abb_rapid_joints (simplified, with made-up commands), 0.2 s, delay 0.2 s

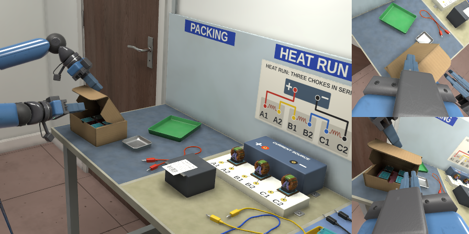R joints -41 -22 95 -107 -30 82, 442 -42 152, 97 21 -12, 24 -83 51, 7. L joints -11 0 105 23 -65 -32, 547 48 181, 54 -46 -70, -65 -76 0, 0. Torso joints 794. Base. Camera -52 -1445 719, 50 78 -37, 85 -52 5
T_ROB_R: MoveAbsJ [-41.1,-21.8,94.6,-106.6,-30.1,81.9], v10, fine, tool0;
T_ROB_R: g_MoveTo 7.1;
T_ROB_L: MoveAbsJ [-10.6,-0.2,104.7,23.0,-65.2,-32.3], v10, fine, tool0;
T_ROB_L: g_MoveTo 0.0;
Set_torso [794.5];
Set_base [0.0,0.0,0.0];

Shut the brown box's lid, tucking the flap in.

T_ROB_R: MoveAbsJ [-43.5,-22.5,100.7,-103.3,-28.2,47.5], v150, fine, tool0;
T_ROB_R: g_MoveTo 4.1;
T_ROB_L: MoveAbsJ [-10.5,-0.3,104.8,23.0,-65.4,-32.3], v10, fine, tool0;
T_ROB_L: g_MoveTo 4.1;
Set_base [-0.1,0.1,0.0];
